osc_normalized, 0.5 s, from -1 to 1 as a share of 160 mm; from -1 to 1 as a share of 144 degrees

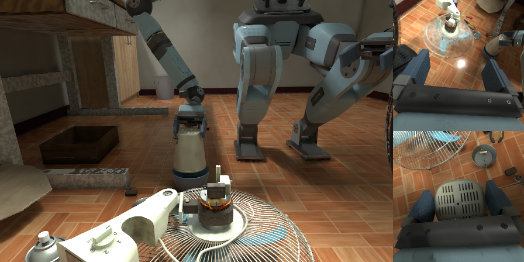R 234 -422 212, 76 -11 -64, -15 -99 0, 88. L 420 27 454, 32 -85 -42, -93 -36 3, 94. Camera 1040 -376 471, -95 -2 -30, -2 100 -2

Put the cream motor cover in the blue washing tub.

[-0.003, 0.002, -0.242, 0.000, 0.000, 0.000, -0.67, 0.000, 0.000, 0.000, 0.000, 0.000, 0.000, -1.00]
